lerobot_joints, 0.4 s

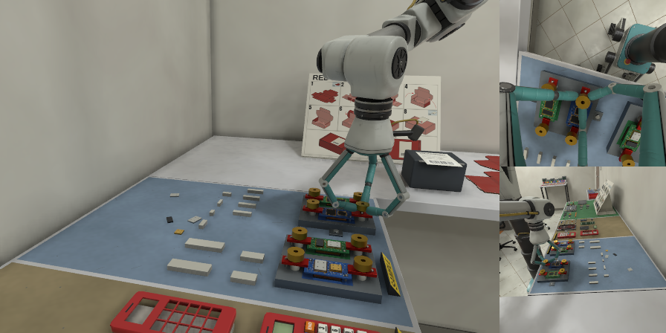R joints 17 76 -53 132 -127 82 161, 224 -300 13, -3 -10 -99, 26 96 -11, 19, tips 0 -15 167, 14 9 166, -14 8 167. Torso joints 493. Base. Camera 308 315 298, 21 -93 -30, -97 -22 2
{"j1.pos": 17.5, "j2.pos": 75.5, "j3.pos": -53.0, "j4.pos": 132.3, "j5.pos": -126.7, "j6.pos": 81.6, "j7.pos": 161.3, "grip.pos": 11, "thumb_x.pos": 0.0, "thumb_y.pos": -15.1, "thumb_z.pos": 167.2, "index_x.pos": 14.1, "index_y.pos": 8.5, "index_z.pos": 166.1, "middle_x.pos": -14.2, "middle_y.pos": 8.1, "middle_z.pos": 167.0, "t1.pos": 493.1, "forward.pos": 0.0, "left.pos": 0.0, "turn_left.pos": 0.0}

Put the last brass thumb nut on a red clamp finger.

{"j1.pos": 17.4, "j2.pos": 75.7, "j3.pos": -53.4, "j4.pos": 132.0, "j5.pos": -126.9, "j6.pos": 80.7, "j7.pos": 158.1, "grip.pos": 2, "thumb_x.pos": 0.0, "thumb_y.pos": -12.6, "thumb_z.pos": 165.8, "index_x.pos": 10.6, "index_y.pos": 7.0, "index_z.pos": 164.6, "middle_x.pos": -10.2, "middle_y.pos": 5.9, "middle_z.pos": 164.7, "t1.pos": 493.1, "forward.pos": 0.0, "left.pos": 0.0, "turn_left.pos": 0.0}
